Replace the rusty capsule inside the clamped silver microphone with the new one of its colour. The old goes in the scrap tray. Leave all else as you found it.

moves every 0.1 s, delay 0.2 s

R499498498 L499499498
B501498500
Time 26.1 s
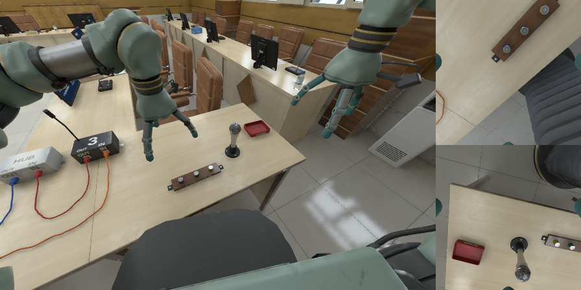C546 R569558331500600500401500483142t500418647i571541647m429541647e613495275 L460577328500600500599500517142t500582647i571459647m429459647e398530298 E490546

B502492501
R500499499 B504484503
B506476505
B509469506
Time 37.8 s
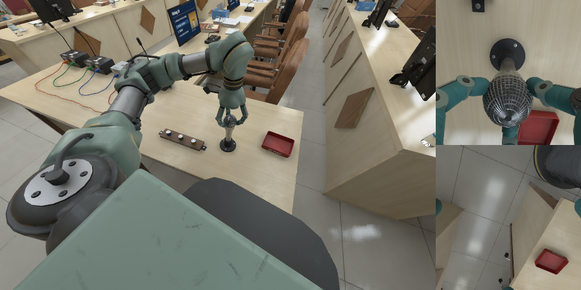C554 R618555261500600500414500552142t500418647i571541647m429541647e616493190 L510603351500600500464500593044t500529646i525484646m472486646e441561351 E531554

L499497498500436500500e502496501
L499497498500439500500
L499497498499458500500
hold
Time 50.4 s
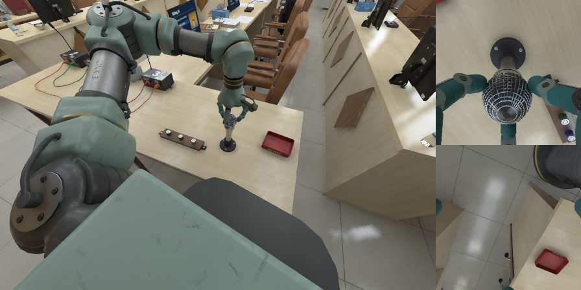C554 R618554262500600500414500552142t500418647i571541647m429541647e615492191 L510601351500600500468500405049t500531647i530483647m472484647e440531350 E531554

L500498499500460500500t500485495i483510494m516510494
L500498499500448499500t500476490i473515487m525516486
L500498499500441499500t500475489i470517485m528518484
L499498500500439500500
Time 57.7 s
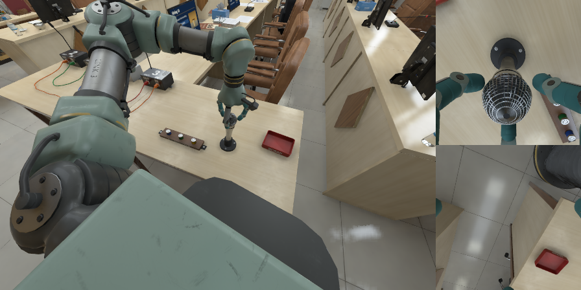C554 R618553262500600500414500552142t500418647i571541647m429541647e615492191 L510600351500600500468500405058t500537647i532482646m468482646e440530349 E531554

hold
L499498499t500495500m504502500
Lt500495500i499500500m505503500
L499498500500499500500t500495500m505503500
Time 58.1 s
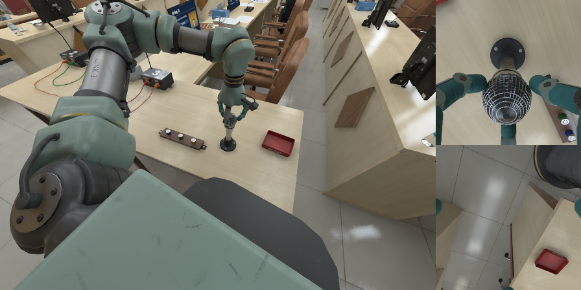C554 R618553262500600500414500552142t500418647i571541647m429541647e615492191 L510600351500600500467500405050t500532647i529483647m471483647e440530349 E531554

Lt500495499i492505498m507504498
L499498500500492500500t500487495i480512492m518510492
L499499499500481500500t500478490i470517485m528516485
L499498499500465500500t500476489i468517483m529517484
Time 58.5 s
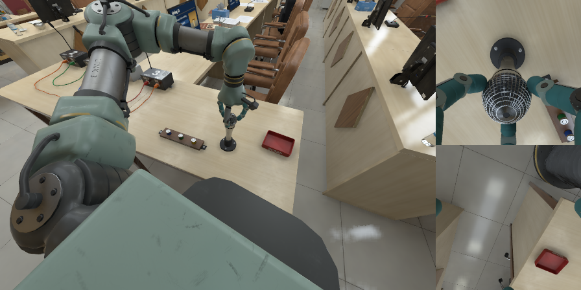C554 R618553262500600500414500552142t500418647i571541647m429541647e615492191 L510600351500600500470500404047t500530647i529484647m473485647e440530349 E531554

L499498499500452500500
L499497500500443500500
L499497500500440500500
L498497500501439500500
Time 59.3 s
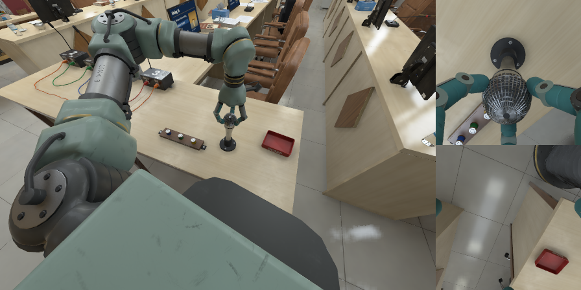C554 R618553261500600500414500552142t500418647i571541647m429541647e615492191 L510600351500600500590500457045t500529646i528485646m474485646e439536350 E531554

L497497499500439500500i468514484
L497497499500439500500
L497497499500439500500
L497497498500439500500
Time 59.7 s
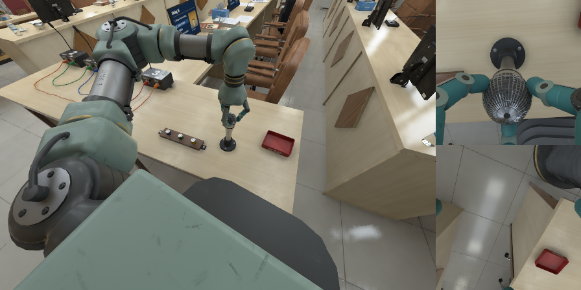C554 R618553261500600500414500552142t500418647i571541647m429541647e615492190 L510600351500600500594500534045t500530646i528485646m473486646e439540351 E531554

L497497498500439500500
L497497498500439500500
L497497498500439500500i470515484m529514484
L497497498500439500500
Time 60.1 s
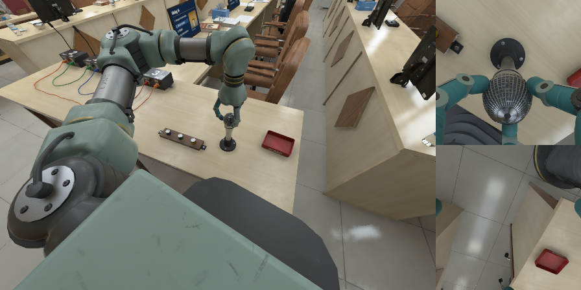C554 R618553261500600500414500552142t500418647i571541647m429541647e615492190 L510600351500600500543500591045t500530646i527485646m473486646e439544351 E531554

L498497497500439500500
Re501500505 L498496497499439500500e504516501
L498496497499439500500
L498496497500439500500
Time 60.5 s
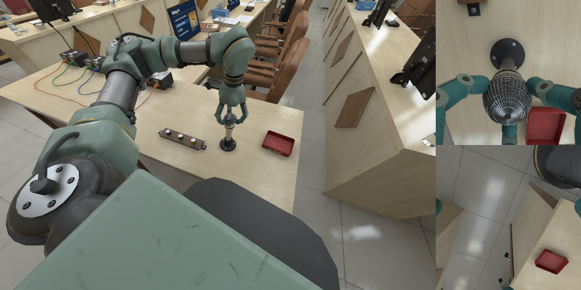C554 R618553261500600500414500552142t500418647i571541647m429541647e615492190 L510599351500600500475500597045t500530646i527485646m473486646e440548351 E531554

L499496497500439500500
L499496497500439500500
L499498498500439500500
L499500499500452500500
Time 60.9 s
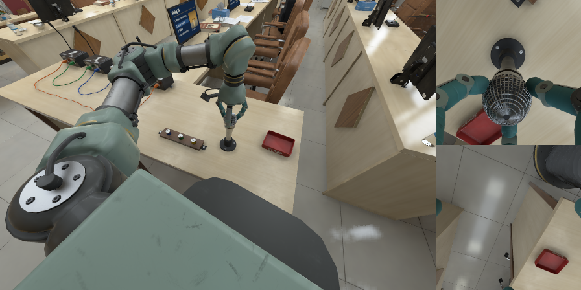C554 R618553261500600500414500552142t500418647i571541647m429541647e615492191 L510599351500600500409500542045t500529646i527485646m473485646e441554352 E531554

L499500500500474500500
hold
L499500500500499500500
hold
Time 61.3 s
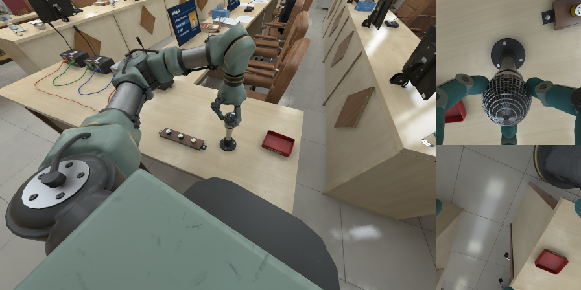C554 R618553262500600500414500552142t500418647i571541647m429541647e615492191 L510599351500600500401500510045t500529646i527484646m473485646e441557352 E531554

Re503495503
L499496499m530514484
L498489500500501500500
L498480499
L499468499500502500500
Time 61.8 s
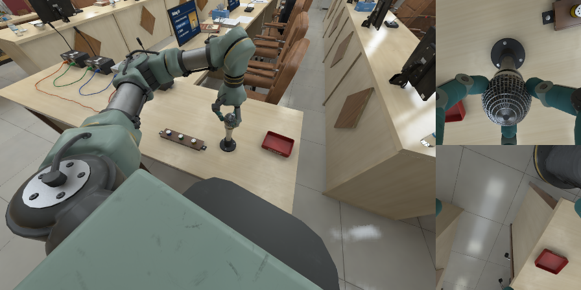C554 R618555262500600500414500552142t500418647i571541647m429541647e616493191 L510600351500600500401500511045t500529646i527484646m473485646e441557352 E531554

L507467489500503500500
L517476476500503500500
L526494463500503500500
L531511457500503500500
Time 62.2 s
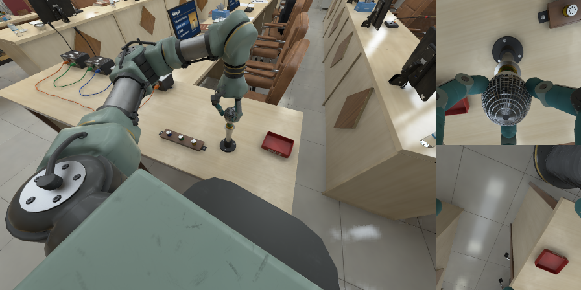C554 R618555262500600500414500552142t500418647i571541647m429541647e616493191 L512589347500600500401500514045t500529646i528485646m473485646e445550352 E531554

L532526457500503500500
L530536460500503500500
L525543465499503499500
L521547469499503499500
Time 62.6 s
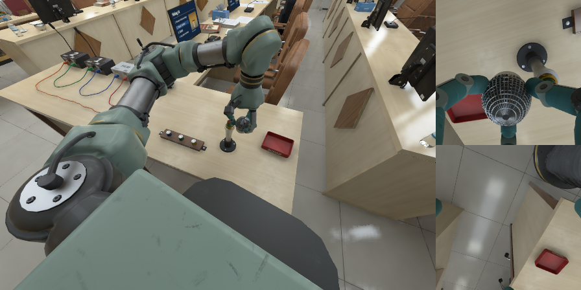C554 R618555262500600500414500552142t500418647i571541647m429541647e615493191 L522595334499600500401499517045t500529646i528485646m473485646e460557353 E531554

L516550475500503499500
L513552481500503500500
L508551488
L503549494500502500500
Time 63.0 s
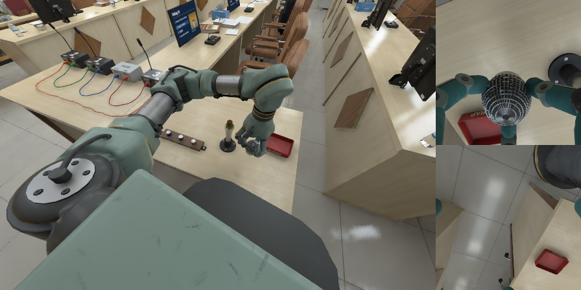C554 R618555262500600500414500552142t500418647i571541647m429541647e615493191 L531613323500600500402500521045t500529646i528485646m473485646e468571350 E531554

L500541497
L499531499
L499520500i469515484
L498514500
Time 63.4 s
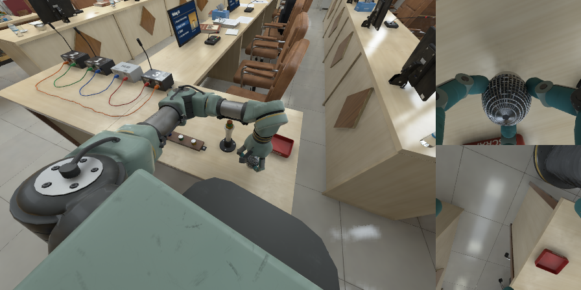C554 R618555262500600500414500552142t500418647i571541647m429541647e615493191 L532631321499600500403499523045t500529646i528485646m473485646e468582347 E531554

L498508500
hold
L499499500500500499500
hold
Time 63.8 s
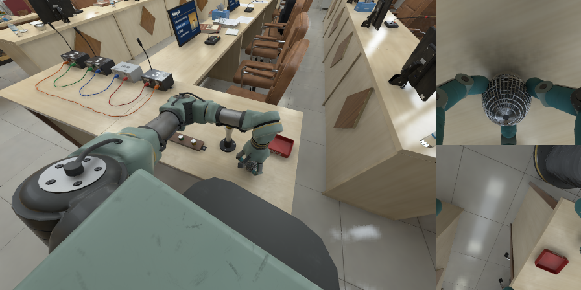C554 R618555262500600500414500552142t500418647i571541647m429541647e615493191 L532636321500600500403500523045t500529646i527484646m473485646e467585346 E531554

hold
Lt500484494i477511491m522510491
Lt500495498i493503498m507503498
Lt500501500i501500500m499500500
Lt500502500i501499500m498499500
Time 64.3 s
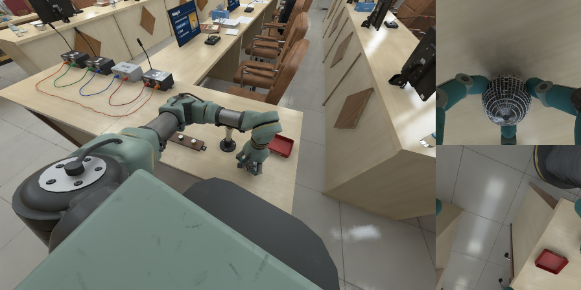C554 R618555262500600500414500552142t500418647i571541647m429541647e616493191 L532636321500600500403500523046t500529646i528484647m473484646e467585346 E531554

Lt500503500i502499500m498499500
Lt500504500i503498500m497498500
Lt500507500i505497500m495497500
Li503498500m496497500
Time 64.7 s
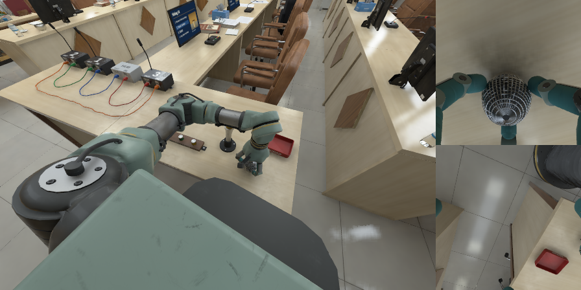C554 R618555262500600500414500552142t500418647i571541647m429541647e615493191 L532637321500600500403500523054t500534646i531482647m469483646e467585346 E531554

Lm498498500
hold
Lt500501501
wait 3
L499496500
L499487500
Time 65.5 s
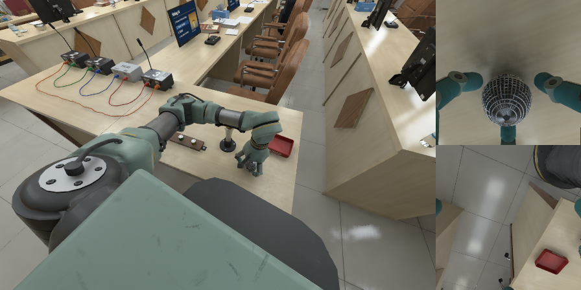C554 R618555262500600500414500552142t500418647i571541647m429541647e615493191 L532637321500600500403500523062t500539647i534481647m466480646e467585346 E531554

L499476500
L498465500
L496458502
L492453509
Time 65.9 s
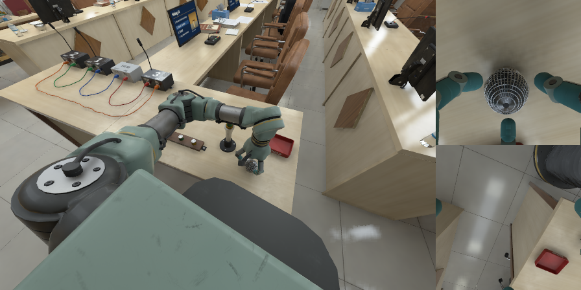C554 R618555262500600500414500552142t500418647i571541647m429541647e615493191 L532629321500600500403500523062t500539647i534481647m466480646e468580347 E531554

L487451515
L483449520
L481450523
L479451525
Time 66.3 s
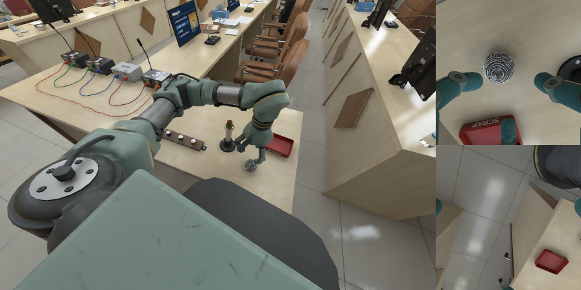C554 R618555262500600500414500552142t500418647i571541647m429541647e615493191 L528609327500600500403500523062t500539647i534481647m466480646e465568351 E531554

L478455527
L475461531
L472470535
L470482537
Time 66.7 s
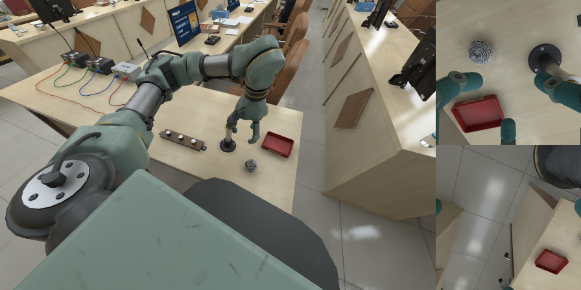C554 R618555262500600500414500552142t500418647i571541647m429541647e615493191 L520593338500600500403500523062t500539647i534481647m466480646e455555353 E531554

L471494535
L478506526
L486512516
L494511506
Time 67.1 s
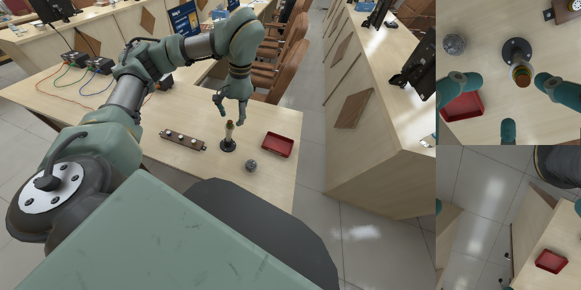C554 R618555262500600500414500552142t500418647i571541647m429541647e616493191 L511592350500600500403501523062t500539647i534481647m466480646e443550352 E531554

hold
L500500499
hold
hold
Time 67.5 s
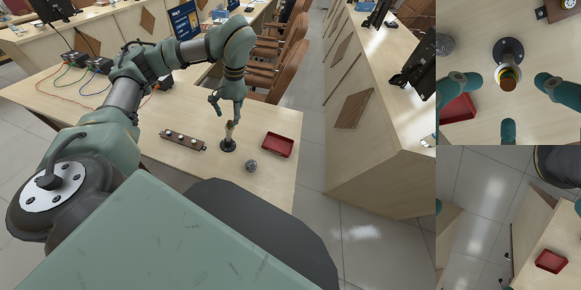C554 R618555262500600500414500552142t500418647i571541647m429541647e616493191 L510595351500600500403500523062t500539647i534481647m466480646e441552352 E531554

L499500499t500498500i499500500
L499506499t500490500i492505500m508505500
L499514499t500487500i489506500m510506500
L499518499t500489500i490506500m510506500
L499519499i495503500m504503500
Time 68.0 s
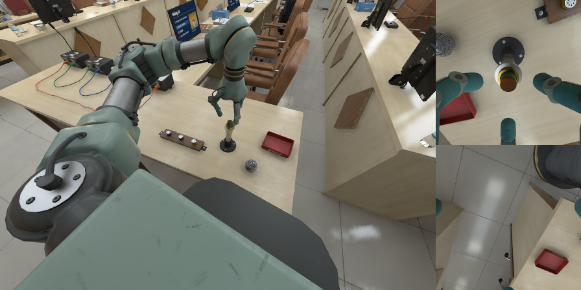C554 R618555262500600500414500552142t500418647i571541647m429541647e616493191 L510596351500600500403500523052t500533647i530483647m470482647e441554352 E531554

L499515500m501500500
L499512500i499501500m502501500
L499506499
hold
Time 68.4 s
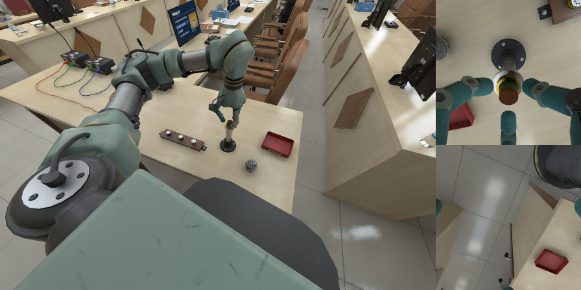C554 R618555262500600500414500552142t500418647i571541647m429541647e616493191 L510603351500600500403500523036t500525647i523487647m476486647e441558352 E531554

hold
hold
Lt500494500i495503500m504502500
hold
Lt500494500i495503500m504503500
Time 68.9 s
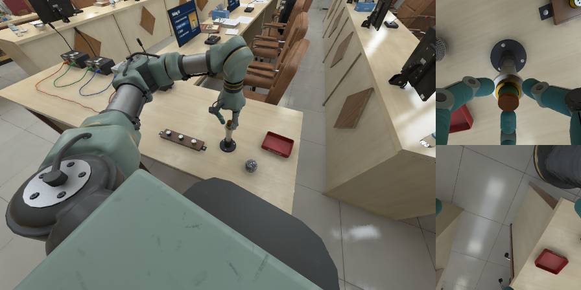C554 R618555262500600500414500552142t500418647i571541647m429541647e616493191 L510604351500600500403500523034t500525647i522488647m478487647e441558352 E531554

Lt500494500i495503500m504503500
Lt500494500i495503500m504503500
Lt500494500i495503500m505502500
Lt500499499i497502499m500500499
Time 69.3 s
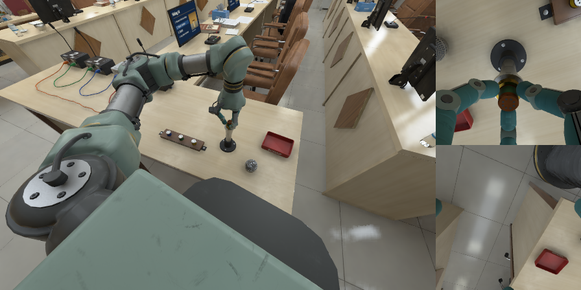C554 R618555262500600500414500552142t500418647i571541647m429541647e616493191 L510604351500600500403500523019t500516647i515492647m483490647e441558352 E531554

Lt500493496i492504495m508505496
Lt500487493i485508491m515509491
Lm515509492
L499495500t500489495
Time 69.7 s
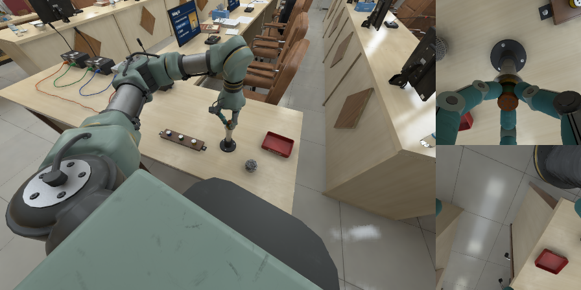C554 R618555262500600500414500552142t500418647i571541647m429541647e616493191 L510604351500600500403500523017t500515647i513492647m484491646e441558352 E531554

L499489499
L502481499
L506474499
L519476499
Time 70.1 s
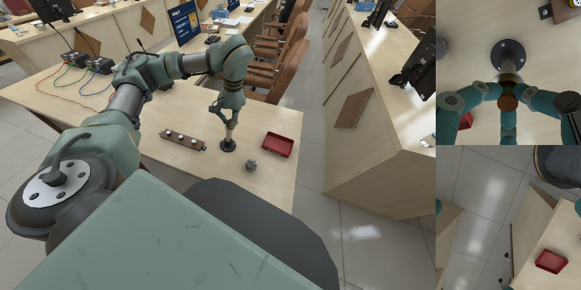C554 R618555262500600500414500552142t500418647i571541647m429541647e616493191 L510601351500600500403500523016t500514647i513492646m484491646e441556352 E531554

L537487498
L551500498
L557510498
L556517498
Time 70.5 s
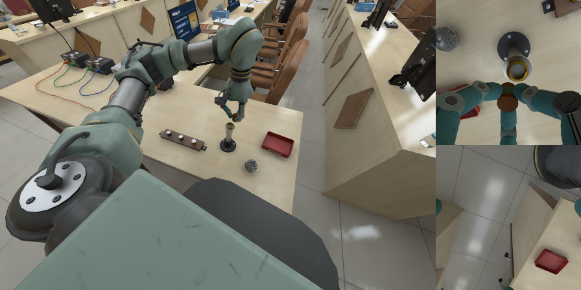C554 R619555262500600500414500552142t500418647i571541647m429541647e616493191 L519595351500600500403500523016t500514647i513492646m484491646e454553353 E531554

L553523498t500488494i486508492m515509492
L551526498t500487494i484510491m517510491e553521489
L550528498t500485493i482511489m519511489e552522486
L549529498t500485492i481511488e550518484
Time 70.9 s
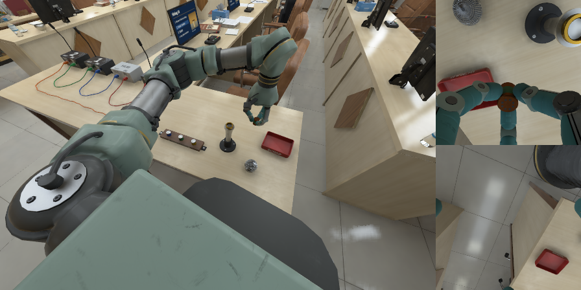C554 R618555261500600500414500552142t500418647i571541647m429541647e615493191 L540602350500600500403500523016t500514646i513492646m484491646e473557351 E531554

L548531498m519511489e550518481
L543532498e545518480
L536533498e538517480
L524533499e527515484
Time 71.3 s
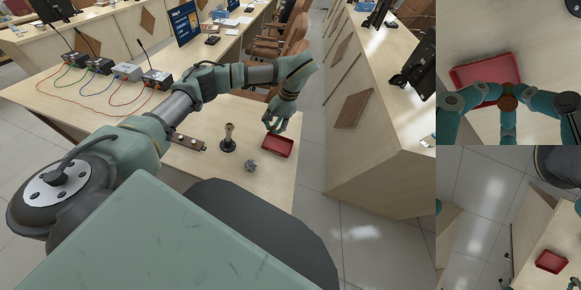C554 R618555261500600500414500552142t500418647i571541647m429541647e615493191 L559614350499600499403500523016t500514646i513492646m484491646e491564344 E531554

L513529500e516512489
L504521500
Lt500490496i486508493m514509493
L498502499
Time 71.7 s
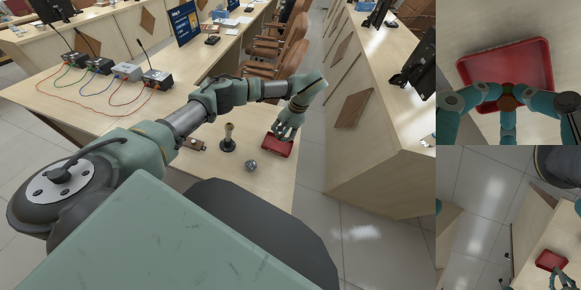C554 R618555262500600500414500552142t500418647i571541647m429541647e615493191 L568627350500600500403500523016t500514646i513492646m484491646e498569340 E531554

Lt500490495
hold
hold
hold
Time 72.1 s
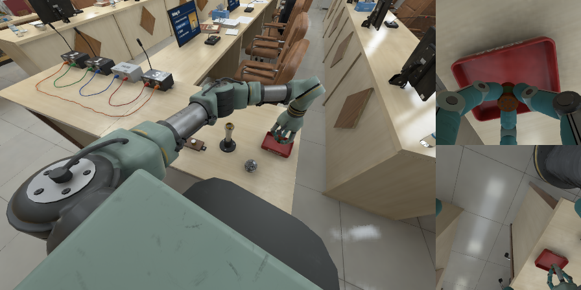C554 R618555261500600500414500552142t500418647i571541647m429541647e615493191 L568628350500600500403500523016t500514647i513492647m484491647e498569340 E531554

hold
L498498500
hold
L498498500
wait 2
L499506500
L499513501
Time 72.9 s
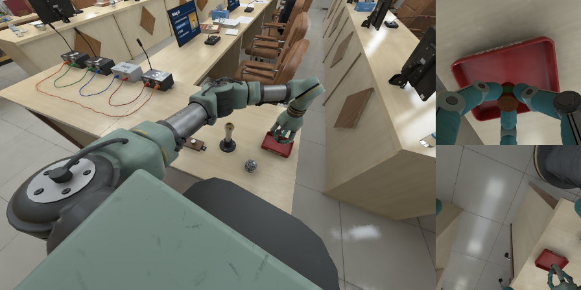C554 R618555261500600500414500552142t500418647i571541647m429541647e615493191 L568628350500600500403500523016t500514647i513492647m484491647e497569340 E531554

L499518501
L499516501
L500512500
L499507499
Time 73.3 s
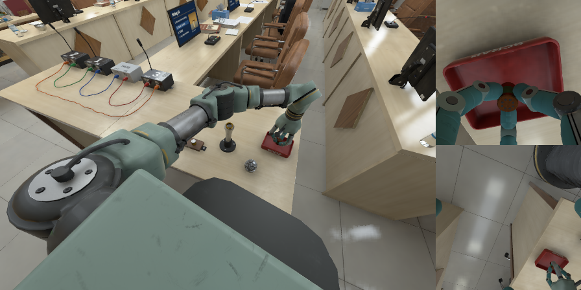C554 R618555262500600500414500552142t500418647i571541647m429541647e615493191 L568635350500600500403500523016t500514647i513492647m484491647e498573339 E531554

L499503499
hold
hold
hold
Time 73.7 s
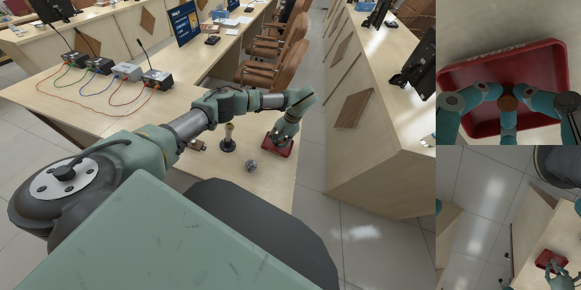C554 R618555262500600500414500552142t500418647i571541647m429541647e615493191 L568637350500600500403500523018t500515647i514492647m483491647e498574338 E531554

Lt500492496i489506494m511506494
Lt500497499i496502498m504502498
Lt500501500i501500500m499500500
L498498500t500502500i502499500m498499500
Lt500503500i503498500m497499500
Lt500504500i503498500m497498500
Lt500511500i509495500m492495500
Lm495497500
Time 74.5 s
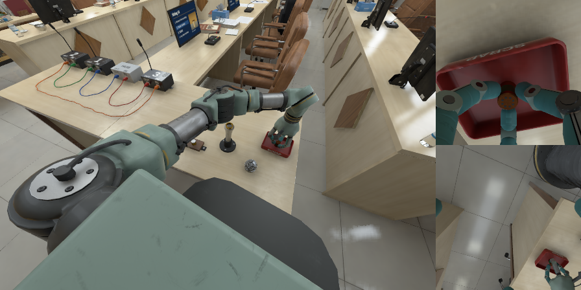C554 R618555262500600500414500552142t500418647i571541647m429541647e615493191 L568636350500600500403500523025t500519647i517490647m480489647e498574338 E531554

hold
hold
hold
hold
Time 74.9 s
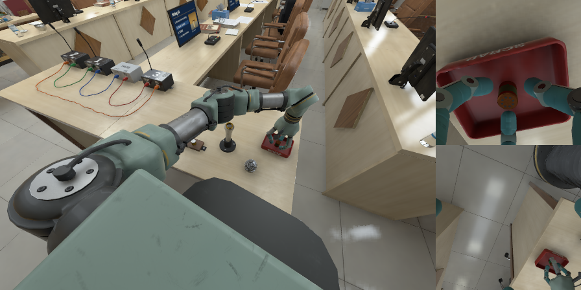C554 R618555262500600500414500552142t500418647i571541647m429541647e615493191 L568636350500600500403500523040t500528647i525486647m476486647e498574338 E531554

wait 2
L499497499
L499487499
L498475499
L494463500
L487459500
L473458502
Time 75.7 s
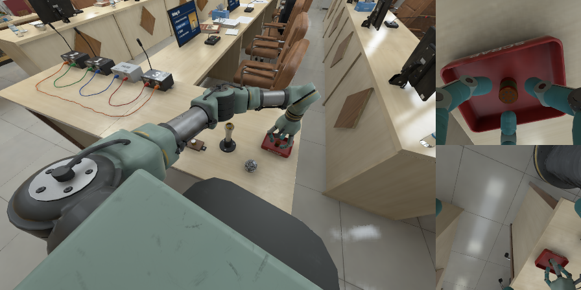C554 R618555261500600500414500552142t500418647i571541647m429541647e615493191 L568631350500600500403500523040t500528647i525486647m476486647e497570340 E531554

L460460502
L451462504
L448464503
L448464503
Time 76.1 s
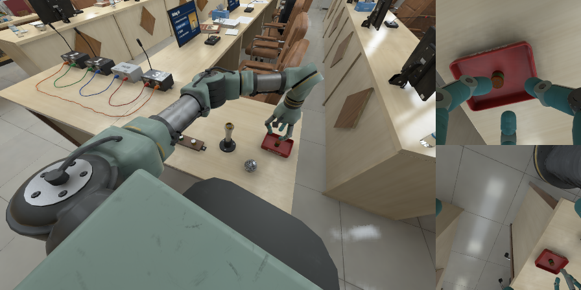C554 R618555262500600500414500552142t500418647i571541647m429541647e615493191 L555614351501600500403500523040t500528647i525486647m476486647e484561347 E531554

L448465503
L446467503
L444472504
L441479504
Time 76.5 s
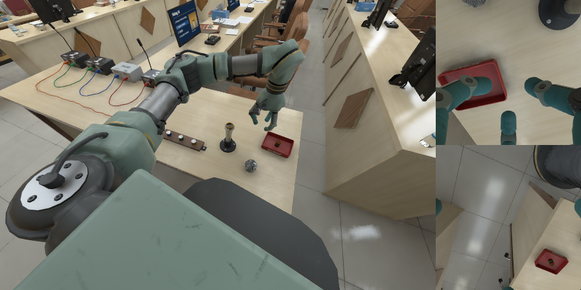C554 R618555261500600500414500552142t500418647i571541647m429541647e616493191 L536602353501600500403501523040t500528647i525486647m476486647e466554352 E531554

L439486504
L438493504
L438498504
L438502504
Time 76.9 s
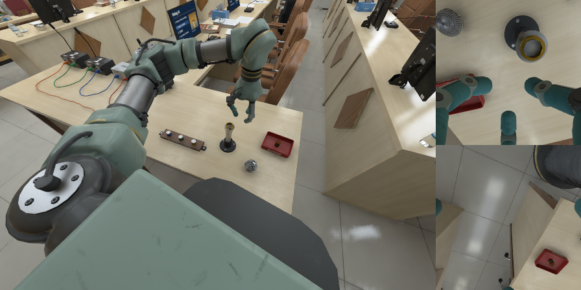C554 R618555261500600500414500552142t500418647i571541647m429541647e616493191 L514596354501600500403501523040t500528647i525486647m476486647e445551352 E531554

L438506504
L440512504
L442519503
L445526503
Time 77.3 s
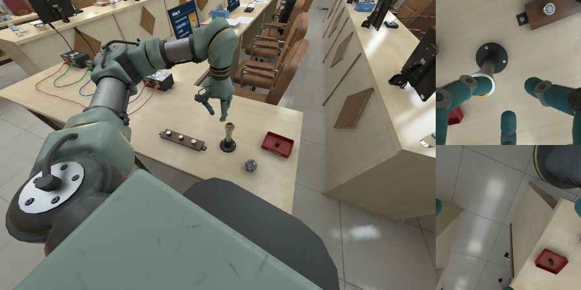C554 R618555262500600500414500552142t500418647i571541647m429541647e616493191 L492598356501600500403501523040t500528647i525486647m476486647e422552347 E531554

L447530503
L448533503
L449533503
L452533503
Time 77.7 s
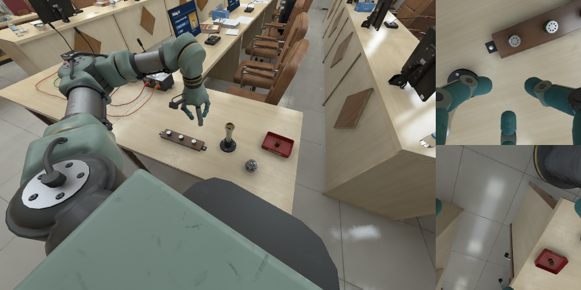C554 R619555262500600500414500552142t500418647i571541647m429541647e616493191 L472609357501600500403501523040t500528647i525486647m476486647e404556338 E531554

L457533502
L469530501
L481525500
L492515500
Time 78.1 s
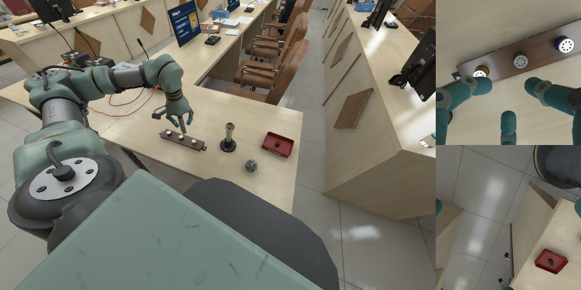C554 R619555262500600500414500552142t500418647i571541647m429541647e616493191 L457621358501600500403501523040t500528647i525486647m476486647e392558328 E531554

hold
hold
hold
hold
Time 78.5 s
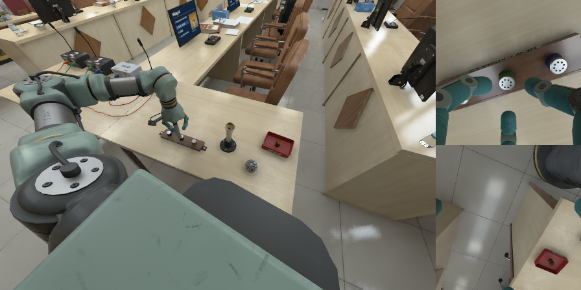C554 R619555262500600500414500552142t500418647i571541647m429541647e616493191 L453626359500600500403500523040t500528647i525486647m476486647e391559327 E531554

hold
L501498499
L502498498
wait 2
L500499499
